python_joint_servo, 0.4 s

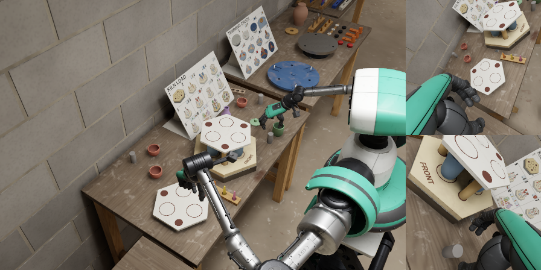R joints 34 74 -53 94 80 -37 -21, 476 -383 117, 2 -12 -99, 84 54 -5, 56, tips 15 11 124, 24 82 125, 6 82 125, -10 41 66, -22 39 59. L joints 83 87 -62 115 103 -82 -4, 391 326 407, -17 7 -98, -80 57 19, 26, tips 15 -26 124, 24 -67 125, 6 -68 125, -10 -40 66, -21 -39 60. Torso joints 344. Base. Camera -38 897 1322, 43 -59 -68, -82 -58 -1
right.servo_j([0.590, 1.292, -0.919, 1.645, 1.393, -0.653, -0.361])
right.gripper.move(0.056)
right.move_thumb(0.015, 0.011, 0.124)
right.move_index(0.024, 0.082, 0.125)
right.move_middle(0.006, 0.082, 0.125)
right.move_ring(-0.010, 0.041, 0.066)
right.move_little(-0.022, 0.039, 0.059)
left.servo_j([1.453, 1.519, -1.078, 2.015, 1.789, -1.423, -0.077])
left.gripper.move(0.026)
left.move_thumb(0.015, -0.026, 0.124)
left.move_index(0.024, -0.067, 0.125)
left.move_middle(0.006, -0.068, 0.125)
left.move_ring(-0.010, -0.040, 0.066)
left.move_little(-0.021, -0.039, 0.060)
torso.move(0.344)
base.move(0.000, 0.000, 0.000)

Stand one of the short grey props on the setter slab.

right.servo_j([0.536, 1.255, -0.892, 1.506, 1.663, -0.609, -0.576])
right.move_middle(0.006, 0.083, 0.125)
right.move_little(-0.021, 0.040, 0.058)
left.servo_j([1.433, 1.673, -1.054, 1.719, 2.174, -1.438, -0.294])
left.move_index(0.024, -0.068, 0.125)
left.move_ring(-0.010, -0.041, 0.065)
left.move_little(-0.022, -0.039, 0.060)
